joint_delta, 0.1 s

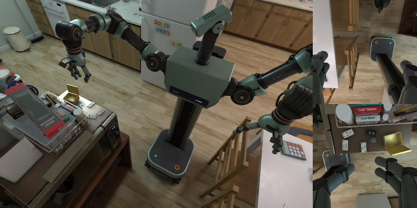R joints 17 114 102 -65 99 -79, 379 -504 217, 4 -3 -100, -1 -100 3, 36, tips 0 -27 145, 12 26 146, -12 26 146. L joints 19 147 125 -32 79 -71, 314 326 237, 0 0 -100, 0 -100 0, 126, tips 0 75 145, 12 -74 147, -12 -74 147. Torso joints 742. Camera 781 83 775, -60 -25 -76, -46 88 8

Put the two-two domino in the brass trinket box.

R504494502496504503501t500500500i500500500m500500500 L499500503500497501500
